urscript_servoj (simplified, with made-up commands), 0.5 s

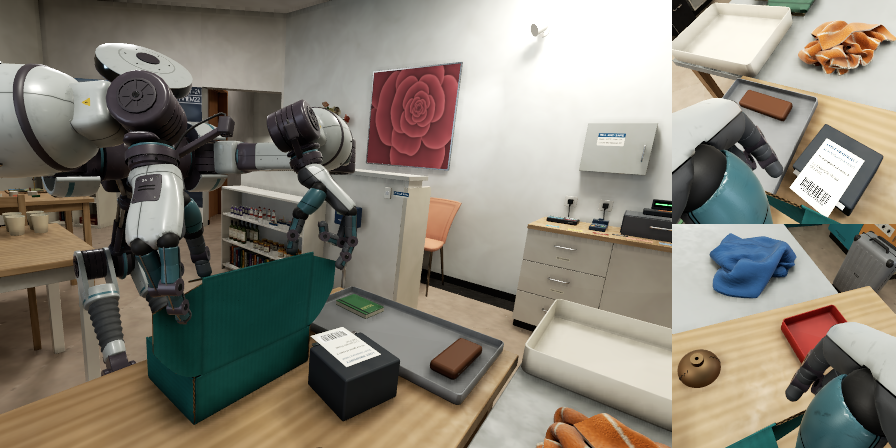R joints 122 48 -81 98 69 -90 100, 824 -212 1043, -1 36 -93, 68 -68 -27, 49, tips 20 11 153, 21 106 154, 8 54 93. L joints 126 31 -85 95 70 -94 115, 820 38 1048, 0 -34 -94, -66 -71 26, 50, tips 21 -10 153, 21 -106 155, 9 -54 93. Torso joints 387. Camera 1272 -435 1238, -64 74 -20, 74 67 7
right: servoj([2.1307, 0.8296, -1.4148, 1.7115, 1.2126, -1.5719, 1.7500])
right: rq_move(150)
right: set_thumb([0.020, 0.011, 0.153])
right: set_index([0.021, 0.106, 0.154])
right: set_middle([0.008, 0.054, 0.093])
left: servoj([2.1918, 0.5380, -1.4873, 1.6615, 1.2176, -1.6464, 2.0151])
left: rq_move(149)
left: set_thumb([0.021, -0.010, 0.153])
left: set_index([0.021, -0.106, 0.155])
left: set_middle([0.009, -0.054, 0.093])
set_torso([0.387])

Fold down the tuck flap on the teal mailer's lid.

right: servoj([2.1295, 0.8254, -1.4179, 1.7055, 1.2127, -1.5768, 1.7425])
right: rq_move(152)
right: set_thumb([0.022, 0.012, 0.153])
right: set_index([0.021, 0.105, 0.154])
left: servoj([2.1858, 0.5387, -1.4894, 1.6665, 1.2101, -1.6429, 2.0197])
